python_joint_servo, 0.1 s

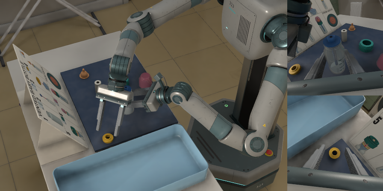R joints 80 -1 -68 58 -120 69 15, 828 143 69, 43 37 -82, 65 -76 0, 64. L joints 46 31 -39 113 -127 60 6, 698 41 79, 57 -68 -46, -76 -65 0, 56. Torso joints 648. Base. Camera 1199 1148 1391, -32 -61 -73, -88 47 -1
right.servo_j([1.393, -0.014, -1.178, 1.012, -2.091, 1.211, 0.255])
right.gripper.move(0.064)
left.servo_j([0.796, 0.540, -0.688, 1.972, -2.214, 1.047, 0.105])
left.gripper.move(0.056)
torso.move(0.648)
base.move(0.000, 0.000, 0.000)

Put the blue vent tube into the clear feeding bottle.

right.servo_j([1.388, -0.015, -1.180, 1.008, -2.094, 1.204, 0.253])
left.servo_j([0.794, 0.541, -0.689, 1.969, -2.214, 1.048, 0.105])
left.gripper.move(0.047)
